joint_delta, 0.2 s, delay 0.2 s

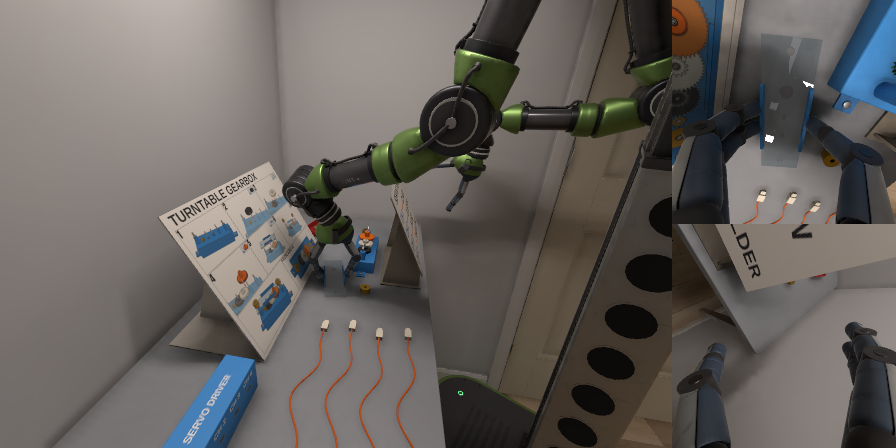R joints -15 -31 119 0 -83 0, 357 -146 172, 68 19 -71, 68 18 71, 126, tips 0 -75 146, 12 74 147, -12 74 147. L joints 11 8 61 21 -104 32, 422 248 25, 0 0 -100, -72 -70 0, 47, tips 0 32 145, 12 -32 147, -12 -32 147. Torso joints 827. Base. Camera -22 749 443, 61 -69 -39, -75 -66 1

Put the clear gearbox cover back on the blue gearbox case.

R500499500500500500500t500500500 L480482591504442533485t500487497i500511498m500511498 B500500500
